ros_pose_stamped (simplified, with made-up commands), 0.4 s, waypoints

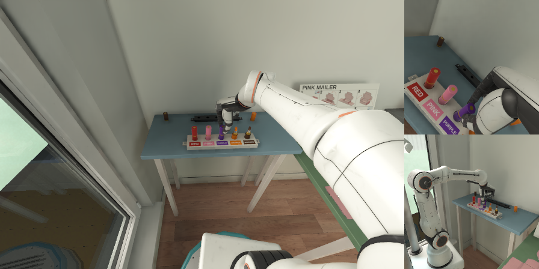R 550 140 87, 3 2 -100, 91 42 4, 9, tips 22 44 176, 22 84 178, 10 64 89, -15 61 79, -31 60 72. Base. Camera 23 168 515, 73 10 -67, 13 -99 0
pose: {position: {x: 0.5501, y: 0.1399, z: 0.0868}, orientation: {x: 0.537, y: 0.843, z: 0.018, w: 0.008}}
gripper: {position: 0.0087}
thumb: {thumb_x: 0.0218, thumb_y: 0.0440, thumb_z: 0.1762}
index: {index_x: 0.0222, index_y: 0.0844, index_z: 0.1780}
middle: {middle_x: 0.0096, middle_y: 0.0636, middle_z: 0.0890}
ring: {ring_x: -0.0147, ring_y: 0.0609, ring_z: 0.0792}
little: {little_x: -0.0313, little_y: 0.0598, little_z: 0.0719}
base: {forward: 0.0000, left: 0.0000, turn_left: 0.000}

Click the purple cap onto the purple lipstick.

pose: {position: {x: 0.5495, y: 0.1394, z: 0.0775}, orientation: {x: 0.538, y: 0.843, z: 0.018, w: 0.008}}
gripper: {position: 0.0000}
thumb: {thumb_x: 0.0248, thumb_y: 0.0686, thumb_z: 0.1683}
index: {index_x: 0.0261, index_y: 0.0613, index_z: 0.1691}
middle: {middle_x: 0.0095, middle_y: 0.0630, middle_z: 0.0896}
ring: {ring_x: -0.0142, ring_y: 0.0606, ring_z: 0.0795}
little: {little_x: -0.0304, little_y: 0.0593, little_z: 0.0723}
